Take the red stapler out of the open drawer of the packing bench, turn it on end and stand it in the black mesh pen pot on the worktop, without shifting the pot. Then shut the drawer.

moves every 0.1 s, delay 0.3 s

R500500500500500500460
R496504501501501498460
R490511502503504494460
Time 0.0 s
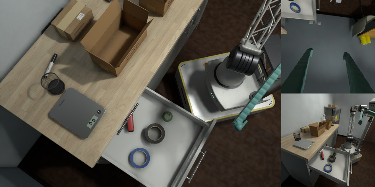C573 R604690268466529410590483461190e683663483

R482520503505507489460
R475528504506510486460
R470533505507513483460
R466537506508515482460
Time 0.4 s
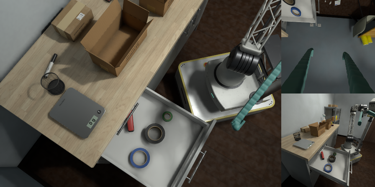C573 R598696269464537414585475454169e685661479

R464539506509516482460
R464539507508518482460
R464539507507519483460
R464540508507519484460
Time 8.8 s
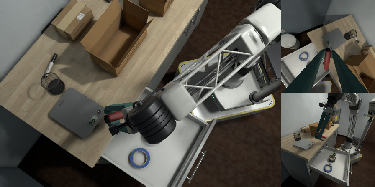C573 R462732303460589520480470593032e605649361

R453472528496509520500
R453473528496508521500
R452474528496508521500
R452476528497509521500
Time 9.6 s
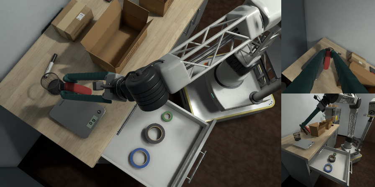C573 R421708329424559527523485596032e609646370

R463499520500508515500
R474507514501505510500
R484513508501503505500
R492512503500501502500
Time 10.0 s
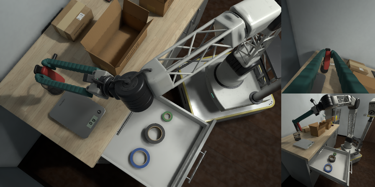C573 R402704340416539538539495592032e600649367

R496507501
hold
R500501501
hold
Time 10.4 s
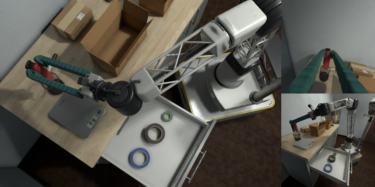C573 R397708343415534541542497591032e596651365

hold
hold
R501501500
R502502501500500501500
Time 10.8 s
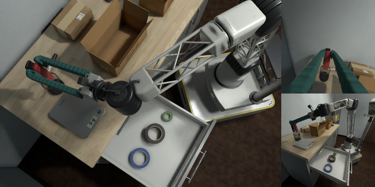C573 R397708343415534540542497591032e595651365

R502503502
R501504502500500501500
R500505501
R500505500
R501505500
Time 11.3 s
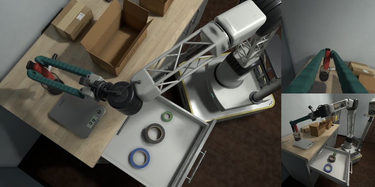C573 R397710343415533540542497591032e596651365

R501505500
R500505500
R500504500
R500504500
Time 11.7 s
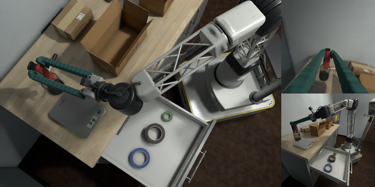C573 R398712343415533541542497591032e596651365

R500505500
R500505500
R500505500
R500505500
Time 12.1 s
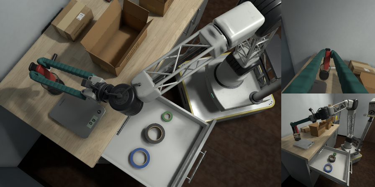C573 R397714343415533540542497591032e595651365

R500505501
R501504501
hold
hold
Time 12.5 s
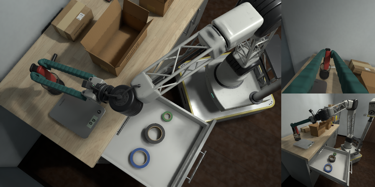C573 R397717343415533540542497591032e595651364

hold
hold
R500508500
R500519500
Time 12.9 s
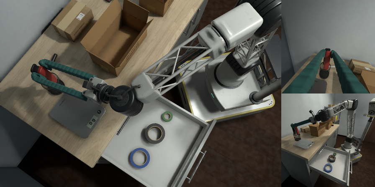C573 R398718343415533540542497591032e595651364

R500528500
R501533500
R500530500
R500523500
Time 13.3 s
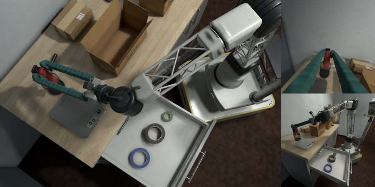C573 R397723343415533540542497591032e593652364

R501515501500500499500
R501509501
R500504500
R500501500
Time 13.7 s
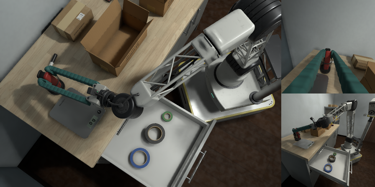C573 R397736343415533540542497591032e590654362

hold
hold
hold
R500501500
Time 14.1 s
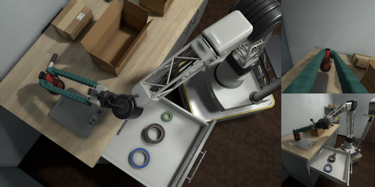C573 R397737343415533540542497591032e590654362

R500503500
R500504500
R500504500
R500499500
hold
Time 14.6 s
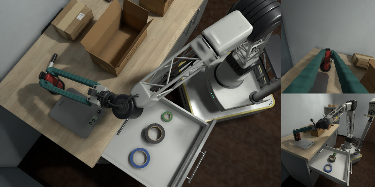C573 R397738343415533540542497591032e590654361

hold
hold
hold
hold
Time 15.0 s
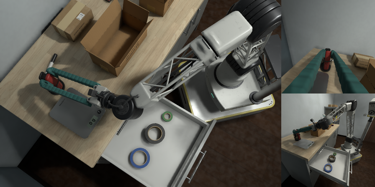C573 R397738343415533540542497591032e590654361

R500500500500500500534
hold
hold
hold
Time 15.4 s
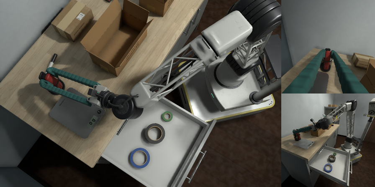C573 R397738343415533540542497591032e590654361

hold
hold
hold
hold
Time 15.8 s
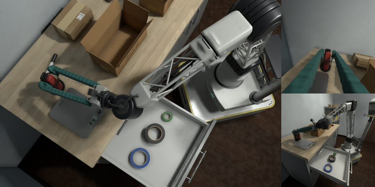C573 R397738343415533540542497591064e590654361

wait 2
R508496497
R517493492
R528492486498500498500
R536496481497499495500
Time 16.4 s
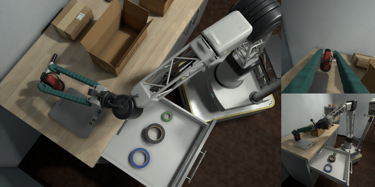C573 R400737342415533540542497591066e591653362

R544501476495499492500
R549508473494499490500
R552512471493499489500
R552514471493499488500
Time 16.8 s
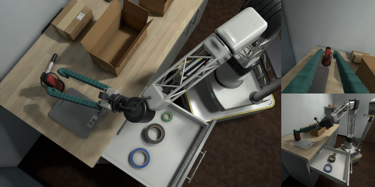C573 R416736333417541537540499591066e601649363

R551516471493500487500
R552516471493501487500
R552517471494501486500
R552516471494501486500
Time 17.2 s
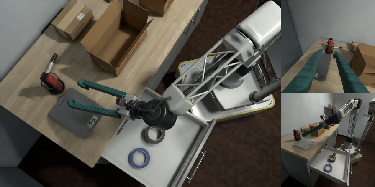C573 R436741322423554533539501592066e613646366

R551516471494502486500
R551517471494502486500
R551520471494502486500
R551519471494501486500
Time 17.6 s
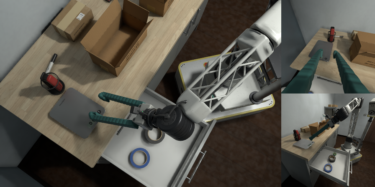C573 R461749308436571528542501591066e618645366

R550520471493501487500
R551521472493502487500
R551522472494502487500
R550523472494501488500
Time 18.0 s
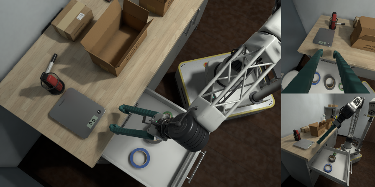C573 R480756297447582524543502590066e621644365

R549523472494501488500
R549523472494502488500
R549524472494502488500
R550524472494502488500
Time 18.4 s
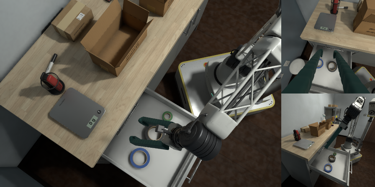C573 R502766285461590518545502589066e624644363

R549525472494502489500
R549525472494502489500
R550525473494502489500
R549525473495502488500
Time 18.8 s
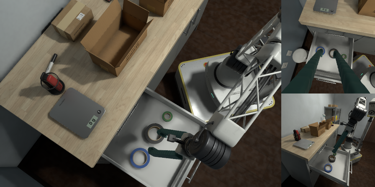C573 R526778271476596511549502587066e625644361

R549524473495502488500
R549525473495502489500
R549525473495502490500
R548527473495502490500
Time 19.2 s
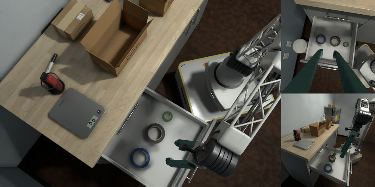C573 R547788260490599506551500586066e625645357

R547529475495502490500
R546532475495502492500
R543537478496502494500
R540541481495502495500
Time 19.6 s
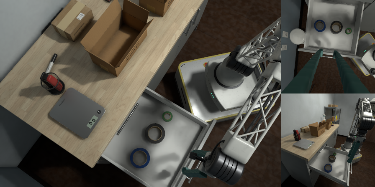C573 R566798250500600501553499585066e626646352

R533547485494501497500
R526551490494501499500
R516549496494501501500
R507543500495500502500
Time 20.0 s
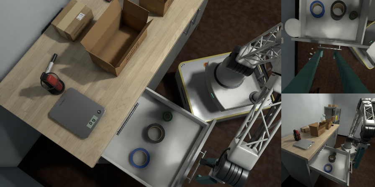C573 R584819241504600495555502583066e627648347

R501532503495499503500
R499523503
R499510503498500501500
hold
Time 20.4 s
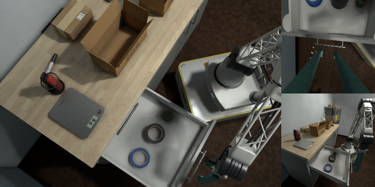C573 R587836241501599489555509583066e627649343

R500499500
hold
R499500501
R494500504
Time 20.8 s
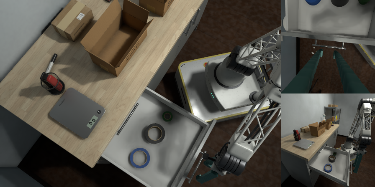C573 R587838241500599488555510583066e627649343

R487500508
R482500512500500501500
R479500514
R472500518501500502500
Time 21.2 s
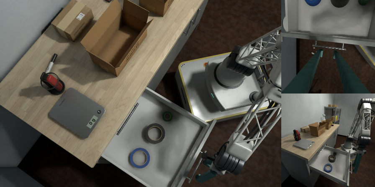C573 R584838243501599488555510583066e626649344

R466500522502500503500
R461500526503500504500
R457500528503501505500
R455501529504501506500
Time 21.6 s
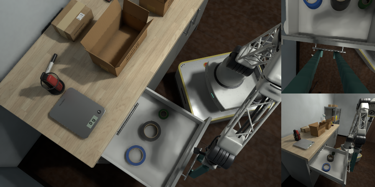C573 R573838250499599489554510583066e623649346

R456501529504500507500
R457501528505500508500
R457501528505500508500
R456501528505500508500
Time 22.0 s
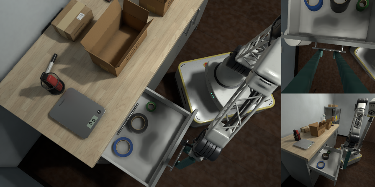C573 R554839263492599493554510584066e618649349

R456501529505500508500
R456501528505501509500
R456501528506500508500
R457501528505500508500
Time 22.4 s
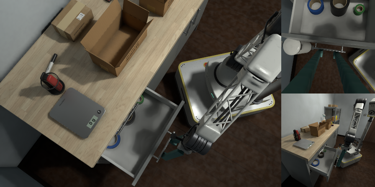C573 R532839277480598501552510585066e614649350

R457501528505500507500
R457501528505500507500
R457501528504501506500
R460500526503501505500
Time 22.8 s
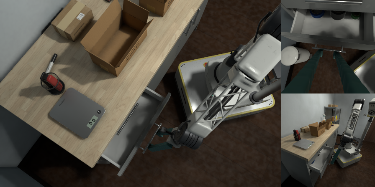C573 R513840289470595508551509585066e609651350

R464500523502500504500
R470499519502500503500
R475499516
R481499512501500502500
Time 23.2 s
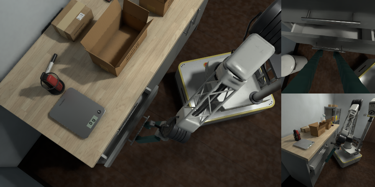C573 R498840299466593511551509585066e602652351

R485499510
R490499506
R494499504
hold
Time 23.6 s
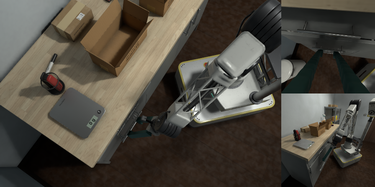C573 R489840305464593512551508586066e598653352

R500500501
hold
hold
R507499496
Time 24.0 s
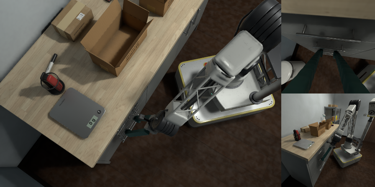C573 R488840306464592512551509586066e597654352

R516497490
R526492483
R532486479
R534478478
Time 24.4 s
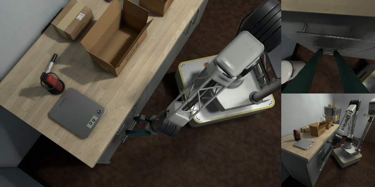C573 R491840304463592513551509586066e599653352

R531475480
R526474483
R520477487
R514482491
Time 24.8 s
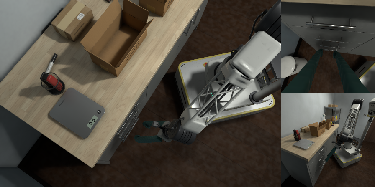C573 R506830294462592513551509586066e610650352

R509488495
R504494497
hold
hold
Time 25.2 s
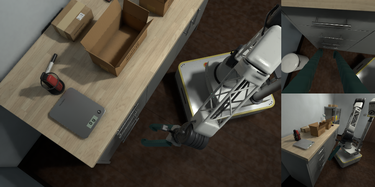C573 R512823290463592513551509586066e616648355

hold
hold
hold
hold
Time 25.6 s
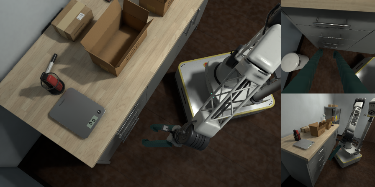C573 R512823290464592513551509586066e616647355

hold
hold
hold
hold
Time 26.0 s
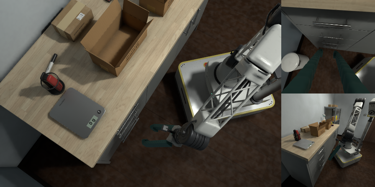C573 R512823290464592513551509586066e616647355

hold
hold
hold
hold
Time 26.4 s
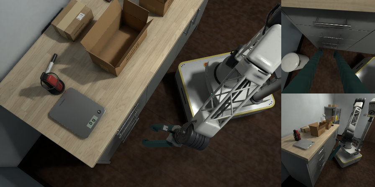C573 R512823290464592513551509586066e616647355

done
